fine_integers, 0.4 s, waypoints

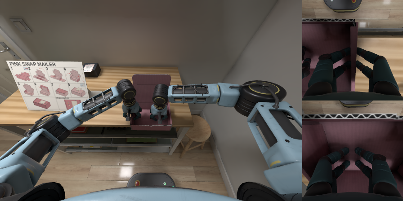R 444 -43 20, 10 0 -100, 1 100 0, 11, tips 19 -15 131, 19 13 131, -19 14 131, -19 -14 131. L 441 103 36, 4 1 -100, 2 100 1, 4, tips 19 11 128, 19 -9 127, -19 -8 127, -19 11 128. Base. Head 0 50. Camera 129 0 548, 64 0 -77, 0 -100 0
44393,-4268,1992,77,30421,-41,1146,1880,-1516,13088,1857,1250,13062,-1857,1414,13121,-1857,-1410,13103,44058,10307,3563,241,31062,94,361,1860,1114,12777,1857,-867,12706,-1857,-845,12690,-1857,1107,12771,0,0,0,-12,8712

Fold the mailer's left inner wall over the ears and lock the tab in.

44267,-4238,758,121,30306,-4,3117,1780,-1517,13289,1857,3150,13561,-1857,1451,13133,-1857,-1406,13124,44146,10305,3590,267,31070,87,0,1860,-602,11764,1857,1749,11002,-1857,1868,10889,-1857,-2012,10575,-1,-8,-3,-18,8711
